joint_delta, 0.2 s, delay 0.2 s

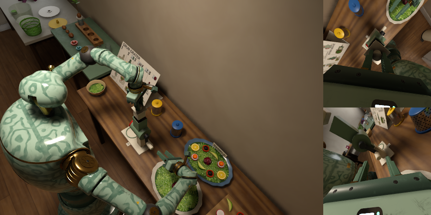R joints 59 67 -75 82 -48 82 88, 445 -282 158, 0 94 -33, 78 -21 -59, 50. L joints 119 -3 -85 75 148 -115 56, 425 -97 396, 3 -9 -100, -89 -46 1, 24. Torso joints 345. Base. Camera 72 -656 1275, 40 45 -80, 79 -61 5

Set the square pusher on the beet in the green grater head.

L488511497534465525509488 B500500500
